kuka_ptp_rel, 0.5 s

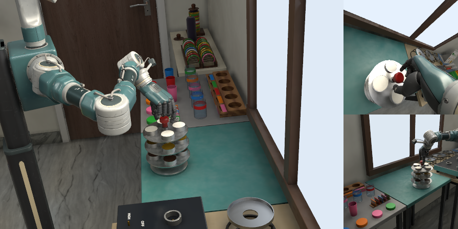R joints 77 68 -76 137 53 -112 111, 420 -258 1004, 0 -1 -100, 63 -77 0, 29, tips 15 16 124, 15 77 126, 7 43 72, -10 41 61, -22 39 55. Torso joints 701. Base. Camera 22 -1631 1745, 26 85 -46, 94 -34 -9

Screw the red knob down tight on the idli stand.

PTP_REL {A1 -3.10, A2 18.74, A3 2.00, A4 1.06, A5 4.84, A6 41.02, A7 -50.75}
GRIP(29.7)
SET_middle({middle_x 0.0, middle_y 0.0, middle_z 1.5})
SET_ring({ring_x 0.2, ring_y -0.1, ring_z 3.6})
SET_little({little_x 0.1, little_y 0.7, little_z 1.2})
